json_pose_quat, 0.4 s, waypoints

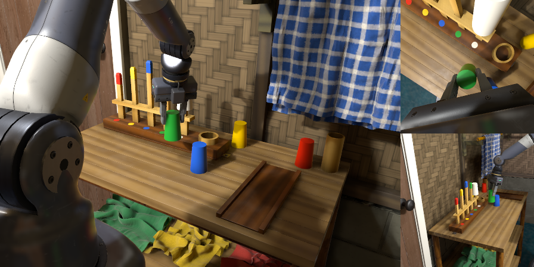R 574 146 130, 17 20 -97, 76 -65 0, 41. Base. Camera -135 -358 466, 79 46 -40, 51 -86 2
{"arm": {"position": [0.574, 0.146, 0.130], "rotation": [0.055, -0.900, -0.416, -0.118], "gripper": 0.041}, "base": [0.000, 0.000, 0.000]}

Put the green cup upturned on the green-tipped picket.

{"arm": {"position": [0.621, 0.195, 0.263], "rotation": [0.055, -0.900, -0.416, -0.117], "gripper": 0.039}}
